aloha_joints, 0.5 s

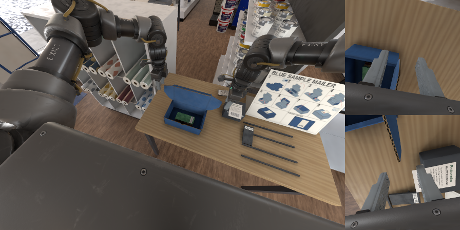R joints 104 13 -120 87 -64 16 77, 570 -138 190, 0 0 -100, 100 -5 0, 44. L joints 101 26 -115 84 -71 12 54, 590 254 190, 0 0 -100, 100 -5 0, 44. Torso joints 822. Base. Camera 117 23 683, 50 17 -85, 31 -95 0
[1.767, 0.459, -2.015, 1.460, -1.237, 0.212, 0.948, 0.40, 1.821, 0.221, -2.101, 1.516, -1.110, 0.273, 1.340, 0.40, 0.822, 0.000, 0.000, 0.000]

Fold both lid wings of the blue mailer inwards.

[1.767, 0.463, -2.014, 1.467, -1.235, 0.208, 0.951, 0.40, 1.822, 0.217, -2.099, 1.518, -1.110, 0.266, 1.348, 0.40, 0.822, 0.000, 0.000, 0.000]
